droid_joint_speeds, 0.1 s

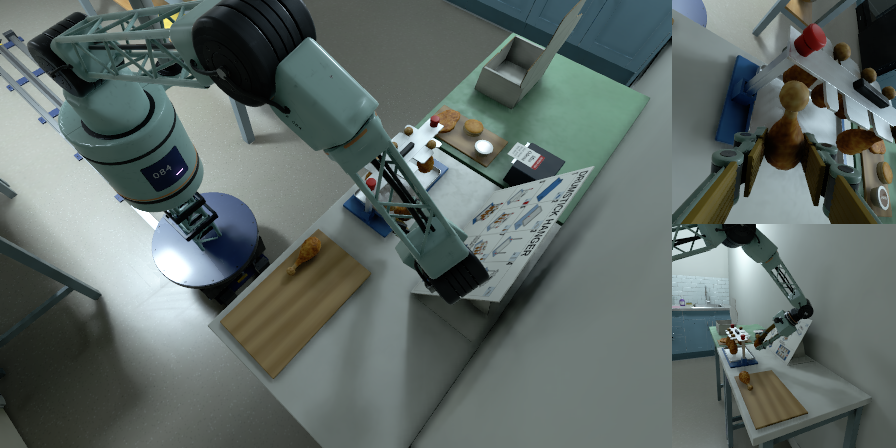R joints -9 62 73 35 82 -17, 791 315 113, -55 49 -67, 2 82 57, 42. Torso joints 224. Base. Camera 982 -157 956, -32 35 -88, 74 67 -1

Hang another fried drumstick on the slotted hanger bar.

[-0.17, 0.15, -0.37, -0.15, 0.24, 0.95, 0.81, 0.000, 0.000, 0.000, 0.00]
